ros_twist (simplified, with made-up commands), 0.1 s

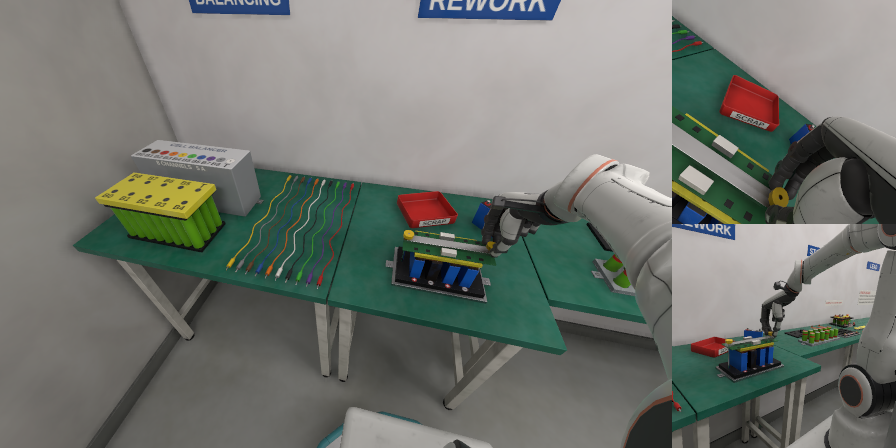R 552 -110 147, 0 0 -100, 100 -1 0, 17, tips 21 46 177, 34 84 178, 8 85 178, -14 58 85, -30 58 77. Base. Camera 22 175 626, 72 16 -67, 22 -98 0

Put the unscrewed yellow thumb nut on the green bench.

twist: {linear: {x: 0.000, y: 0.000, z: 0.000}, angular: {x: 0.00, y: 0.00, z: 0.00}}
gripper: {position: 0.002}
thumb: {thumb_x: 0.000, thumb_y: 0.000, thumb_z: 0.000}
index: {index_x: 0.000, index_y: 0.000, index_z: 0.000}
middle: {middle_x: 0.000, middle_y: 0.000, middle_z: 0.000}
ring: {ring_x: 0.001, ring_y: 0.007, ring_z: -0.024}
little: {little_x: -0.001, little_y: 0.008, little_z: -0.019}
cmd_vel: {linear: {x: 0.000, y: 0.000}, angular: {z: 0.00}}
